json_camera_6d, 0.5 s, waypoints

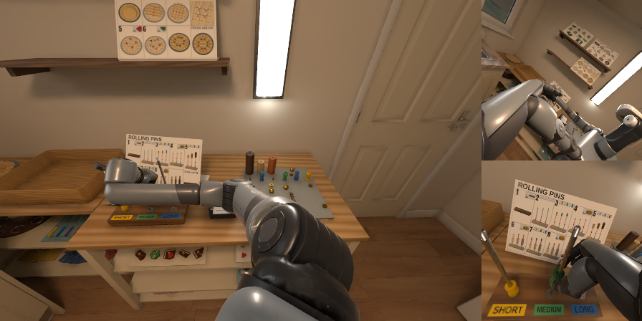R -402 114 707, -37 73 58, 32 -49 81, 5, tips 17 31 124, 25 61 125, 6 44 66, -13 42 59. L -243 189 -226, 67 -19 71, 72 40 -57, 96, tips 17 13 122, 29 -106 123, 6 -107 125, -18 -107 121. Base. Head -62 34. Camera 662, 0 -83 -56
{"right": {"position": [-0.402, 0.114, 0.707], "rotation": [-0.875, -0.481, 0.052, 0.317, -0.489, 0.813], "gripper": 0.005, "thumb": [0.017, 0.031, 0.124], "index": [0.025, 0.061, 0.125], "middle": [0.006, 0.044, 0.066], "ring": [-0.013, 0.042, 0.059]}, "left": {"position": [-0.243, 0.189, -0.226], "rotation": [0.173, -0.899, -0.403, 0.717, 0.395, -0.574], "gripper": 0.096, "thumb": [0.017, 0.013, 0.122], "index": [0.029, -0.106, 0.123], "middle": [0.006, -0.107, 0.125], "ring": [-0.018, -0.107, 0.121]}, "base": [0.000, 0.000, 0.000], "head": [-1.082, 0.593]}

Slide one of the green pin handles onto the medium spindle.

{"right": {"position": [-0.402, 0.168, 0.742], "rotation": [-0.875, -0.481, 0.051, 0.316, -0.490, 0.813], "gripper": 0.000, "thumb": [0.018, 0.037, 0.122], "index": [0.025, 0.054, 0.123], "middle": [0.006, 0.044, 0.070], "ring": [-0.013, 0.041, 0.063]}, "left": {"position": [-0.243, 0.189, -0.226], "rotation": [0.173, -0.899, -0.403, 0.717, 0.395, -0.574], "gripper": 0.096, "thumb": [0.017, 0.013, 0.122], "index": [0.029, -0.106, 0.123], "middle": [0.006, -0.107, 0.125], "ring": [-0.018, -0.107, 0.121]}, "base": [0.000, 0.000, 0.000], "head": [-1.080, 0.594]}
